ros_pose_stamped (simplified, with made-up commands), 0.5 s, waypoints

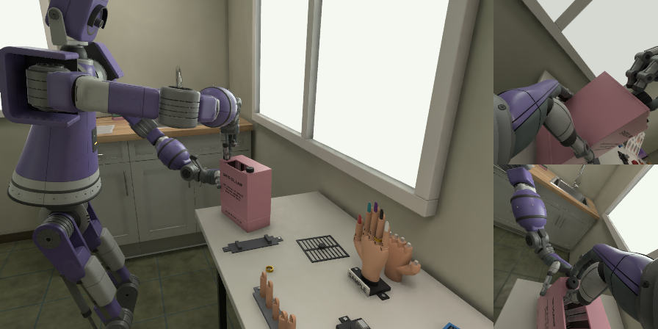R 468 86 238, 0 0 -100, 18 98 0, 29, tips 15 24 124, 24 69 125, 6 69 125, -10 40 65. L 493 107 113, 32 -94 -9, -95 -32 0, 96, tips 15 14 122, 21 -104 125, 4 -98 127, -13 -98 122. Base. Camera 348 -1075 607, 16 93 -33, 99 -16 0
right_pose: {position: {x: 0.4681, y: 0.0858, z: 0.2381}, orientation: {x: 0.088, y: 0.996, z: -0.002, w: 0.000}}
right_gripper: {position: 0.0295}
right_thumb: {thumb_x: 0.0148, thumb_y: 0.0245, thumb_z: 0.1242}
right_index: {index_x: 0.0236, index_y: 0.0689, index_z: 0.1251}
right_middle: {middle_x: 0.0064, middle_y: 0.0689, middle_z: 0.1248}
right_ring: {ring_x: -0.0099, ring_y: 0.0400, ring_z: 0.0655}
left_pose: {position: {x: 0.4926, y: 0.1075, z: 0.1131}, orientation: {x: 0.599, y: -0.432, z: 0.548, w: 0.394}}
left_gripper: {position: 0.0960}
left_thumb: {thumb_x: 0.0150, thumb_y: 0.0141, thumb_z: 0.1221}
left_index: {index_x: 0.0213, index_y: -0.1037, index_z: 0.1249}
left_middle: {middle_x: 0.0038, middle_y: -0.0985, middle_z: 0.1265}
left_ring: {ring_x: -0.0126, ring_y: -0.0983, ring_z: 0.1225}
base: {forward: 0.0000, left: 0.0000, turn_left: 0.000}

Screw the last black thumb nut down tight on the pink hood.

right_pose: {position: {x: 0.4671, y: 0.0868, z: 0.2382}, orientation: {x: -0.307, y: 0.952, z: 0.000, w: -0.001}}
right_gripper: {position: 0.0286}
right_thumb: {thumb_x: 0.0146, thumb_y: 0.0246, thumb_z: 0.1242}
right_index: {index_x: 0.0236, index_y: 0.0690, index_z: 0.1251}
right_middle: {middle_x: 0.0064, middle_y: 0.0690, middle_z: 0.1247}
right_ring: {ring_x: -0.0099, ring_y: 0.0402, ring_z: 0.0660}
left_pose: {position: {x: 0.4928, y: 0.1073, z: 0.1130}, orientation: {x: 0.599, y: -0.431, z: 0.547, w: 0.394}}
left_gripper: {position: 0.0859}
left_thumb: {thumb_x: 0.0146, thumb_y: -0.0079, thumb_z: 0.1261}
left_index: {index_x: 0.0211, index_y: -0.0935, index_z: 0.1280}
left_middle: {middle_x: 0.0039, middle_y: -0.0875, middle_z: 0.1269}
left_ring: {ring_x: -0.0122, ring_y: -0.0933, ring_z: 0.1232}
base: {forward: 0.0002, left: -0.0002, turn_left: 0.000}
